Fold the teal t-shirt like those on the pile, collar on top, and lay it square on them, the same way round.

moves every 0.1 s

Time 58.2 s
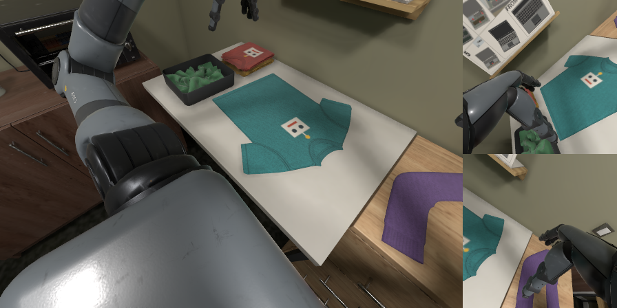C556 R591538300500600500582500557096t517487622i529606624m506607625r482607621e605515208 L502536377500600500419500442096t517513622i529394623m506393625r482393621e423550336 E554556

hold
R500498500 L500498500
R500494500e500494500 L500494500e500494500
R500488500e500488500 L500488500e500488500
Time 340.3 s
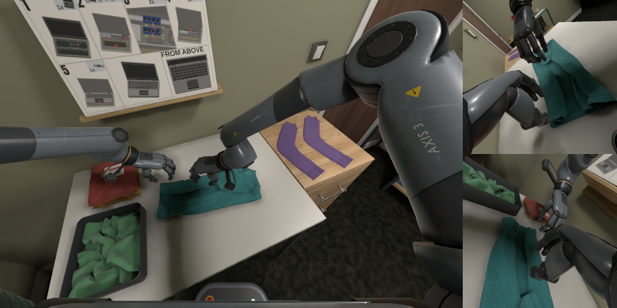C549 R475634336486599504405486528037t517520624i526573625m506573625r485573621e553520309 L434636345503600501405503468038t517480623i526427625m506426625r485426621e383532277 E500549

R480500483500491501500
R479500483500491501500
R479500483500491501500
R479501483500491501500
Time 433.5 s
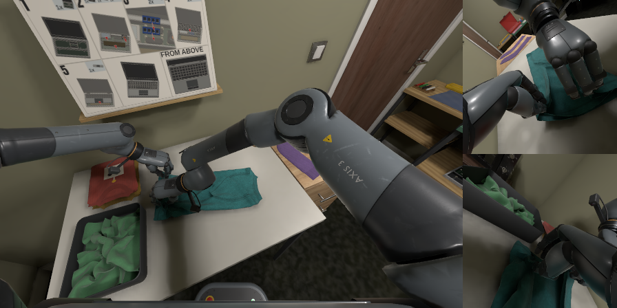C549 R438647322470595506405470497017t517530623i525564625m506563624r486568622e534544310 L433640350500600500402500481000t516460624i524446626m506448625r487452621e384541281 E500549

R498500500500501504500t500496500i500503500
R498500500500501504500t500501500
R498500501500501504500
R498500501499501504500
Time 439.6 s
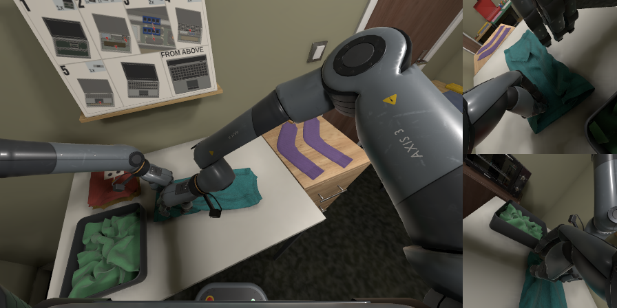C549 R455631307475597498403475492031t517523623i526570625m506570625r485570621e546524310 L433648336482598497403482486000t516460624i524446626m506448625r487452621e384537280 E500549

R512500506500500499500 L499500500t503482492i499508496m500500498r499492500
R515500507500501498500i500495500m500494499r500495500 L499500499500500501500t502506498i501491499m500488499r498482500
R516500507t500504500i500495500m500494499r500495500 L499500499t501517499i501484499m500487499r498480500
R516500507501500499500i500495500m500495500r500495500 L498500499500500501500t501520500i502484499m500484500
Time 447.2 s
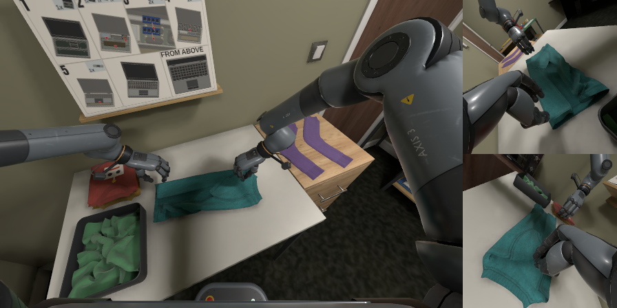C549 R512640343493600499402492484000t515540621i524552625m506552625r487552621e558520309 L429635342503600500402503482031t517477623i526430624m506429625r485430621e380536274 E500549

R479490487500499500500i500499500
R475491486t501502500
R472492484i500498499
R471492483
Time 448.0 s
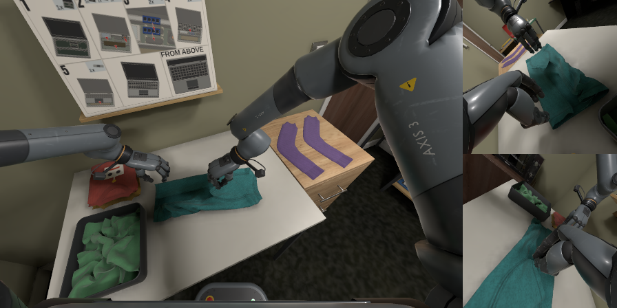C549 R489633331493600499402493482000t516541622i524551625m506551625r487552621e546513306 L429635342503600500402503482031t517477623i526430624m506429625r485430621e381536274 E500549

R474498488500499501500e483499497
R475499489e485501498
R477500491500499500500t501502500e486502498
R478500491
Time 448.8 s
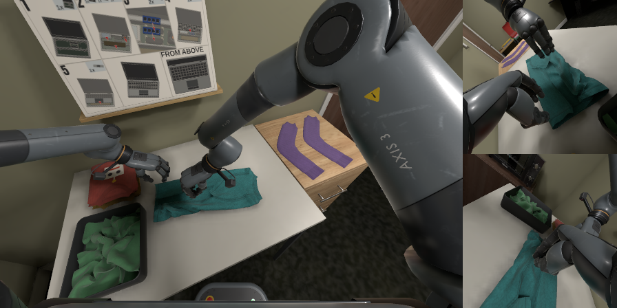C549 R468633323492600499402492480000t516541622i524552625m506551625r487552621e533514304 L429635343503600500402503482031t517477623i526430624m506429625r485430621e381536274 E500549

R481502492500499500500
R481502493
R481503493
R482503493
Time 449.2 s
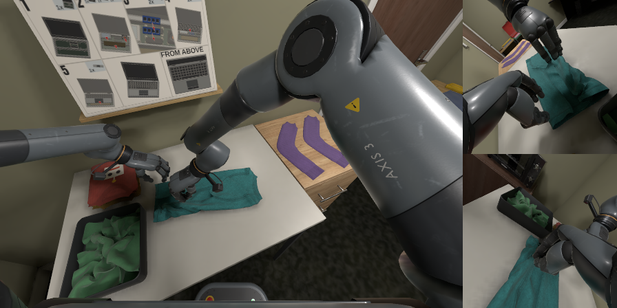C549 R460634319493600498402493479000t516541622i524552625m506551625r487552621e526516302 L429635342503600500402503482031t517477623i526430624m506429625r485430621e381536274 E500549

R483503494500499500500
R484504494e492507499
R485504495e496508501
R489503496e498507502
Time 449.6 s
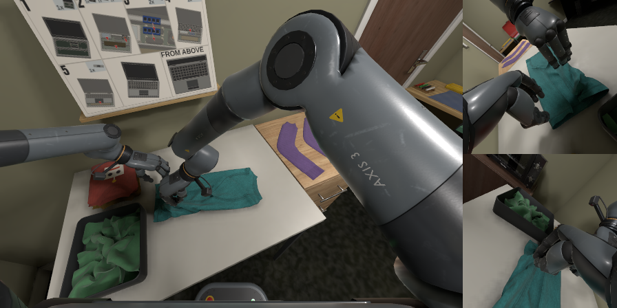C549 R452636317493600498403493479000t516541622i524552625m506551625r487552621e522518301 L429635342503600500402503482031t517477623i526430624m506429625r485430621e381536274 E500549

R495502498e499504501
Re500501500
hold
hold
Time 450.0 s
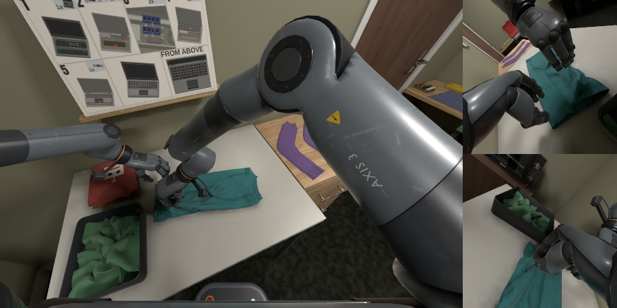C549 R451636317493600498403493479000t516541622i524552625m506551625r487552621e522519301 L429635342503600500402503482031t517477623i526430624m506429625r485430621e381536274 E500549

R509499504
R518500507500501500500
R523500509
R525501510500501500500
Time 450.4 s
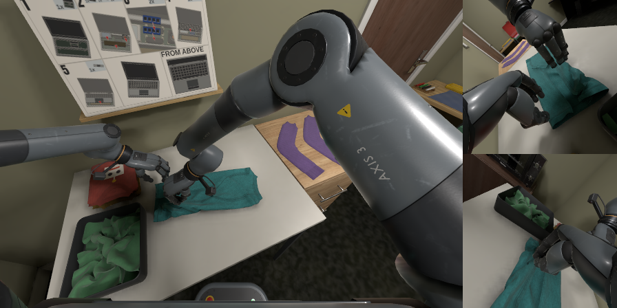C549 R457636319493600498402493479000t516541622i524552625m506551625r487552621e527518303 L429635342503600500402503482031t517477623i526430624m506429625r485430621e381536274 E500549

R526501511500502499500
R526500510500502499500
R526500511500502499500
R527501511
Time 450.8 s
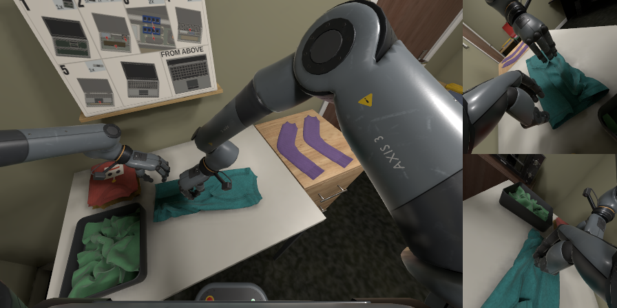C549 R469636324494600499402494482000t516541622i524552625m506551625r487552621e535517306 L429635342503600500402503482031t517477623i526430624m506429625r485430621e381536274 E500549

R527501511500502499500
R527501511
R526501511500502499500i500497499
R526501511500502499500
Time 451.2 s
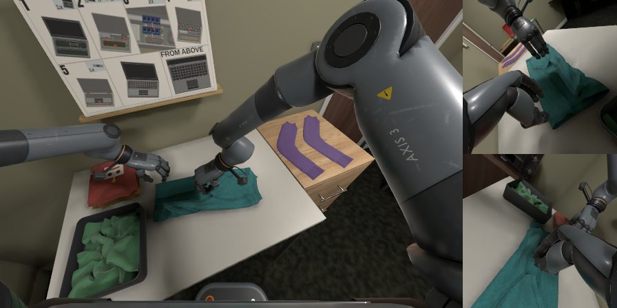C549 R480637328495600499401495485000t516541622i524552625m506551625r487552621e542516307 L429635342503600500402503482031t517477623i526430624m506429625r485430621e380536274 E500549

R525501511500502499500
R524502511500502499500
R523502511500502499500
R522503510
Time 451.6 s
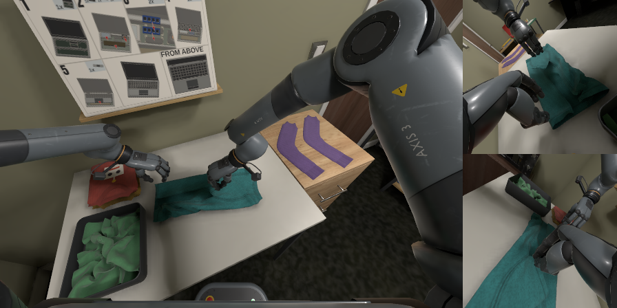C549 R490637332496600499401496488000t516541622i524551625m506551625r487552621e548516308 L429635342503600500402503482031t517477623i526430624m506429625r485430621e381536274 E500549

R522505510
R522508510
R520510510
R518511509
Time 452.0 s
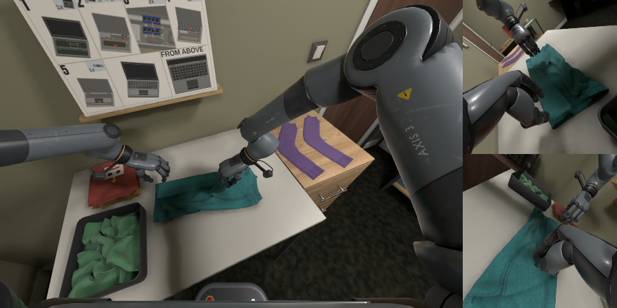C549 R500641337496600499401496488000t516541622i524551625m506551625r487552621e553519309 L429635342503600500402503482031t517477623i526430624m506429625r485430621e381536274 E500549

R514511508
R510511506
R506510503
R504509501
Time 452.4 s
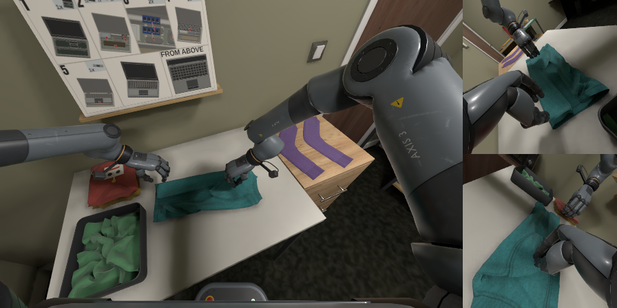C549 R505645340496600499401496488000t516541622i524551625m506551625r487552621e556524310 L429635342503600500402503482031t517477623i526430624m506429625r485430621e380536274 E500549

R502509500
R501509501
R500508501
R501508500
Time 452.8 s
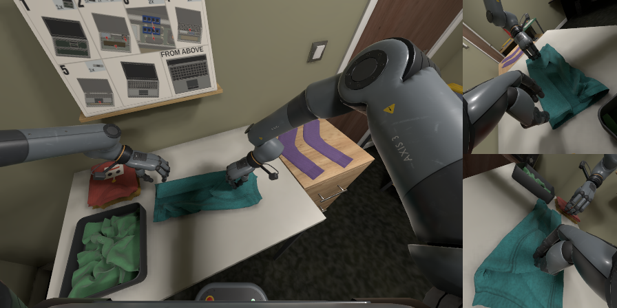C549 R505649340496600499401496488000t516541622i524551625m506551625r487552621e556527311 L429635342503600500402503482031t517477623i526430624m506429625r485430621e380536274 E500549

R501507500
R500506501t502514495i499489496m500493497r500496500
R500504500t505526488i498482492m500490495
Rt506532484i498479490m500488494
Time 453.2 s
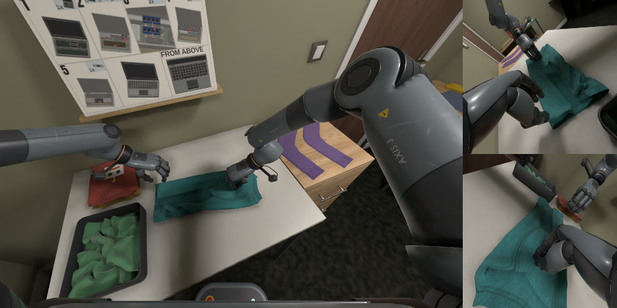C549 R506652340496600499401496488000t516543622i524550625m506550625r487550621e556529312 L429635342503600500402503482031t517477623i526430624m506429625r485430621e381536274 E500549

Rt506530484
hold
hold
R502501501
R504501502
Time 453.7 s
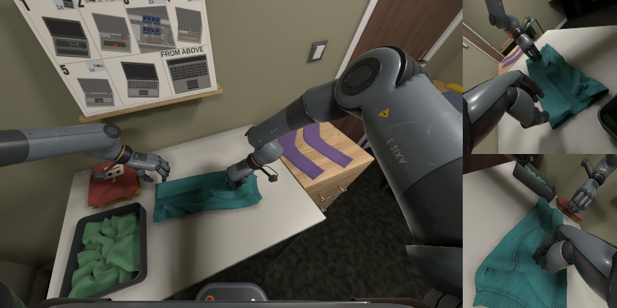C549 R506652340496600499401496488000t515546621i524550625m506550625r487548621e556529312 L429635343503600500402503482031t517477623i526430624m506429625r485430621e381536274 E500549

R506501503500499500500i498479489
R507501504500498500500
R508501505500498500500
R508501506
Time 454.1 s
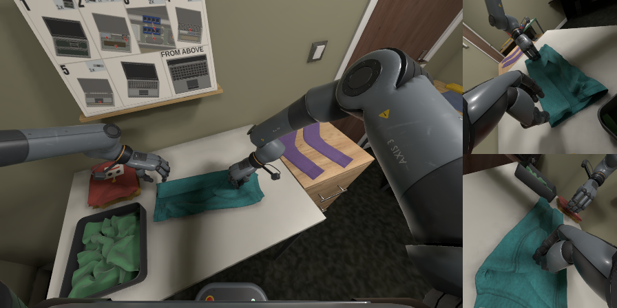C549 R508652342496600499401495486000t514546621i524549624m506550625r487548621e557530312 L429635343503600500402503482031t517477623i526430624m506429625r485430621e381536274 E500549

R509501506500498500500
R509501506500498500500
R509501506500498499500m500488493
R509501505500498499500
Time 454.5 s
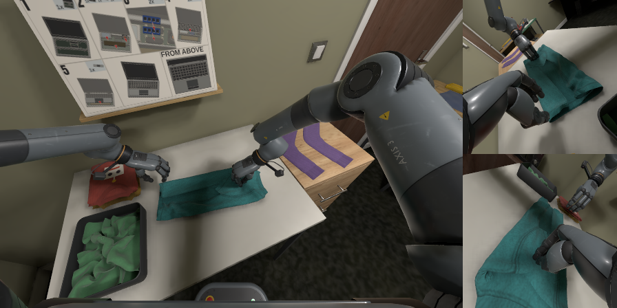C549 R511652344495600499401495484000t514546621i524549624m506550625r487548621e558531312 L429635343503600501402503482031t517477623i526430624m506429625r485430621e381536274 E500549

R509501505500497500500
R509501505
R507501505500498500500
R507501505
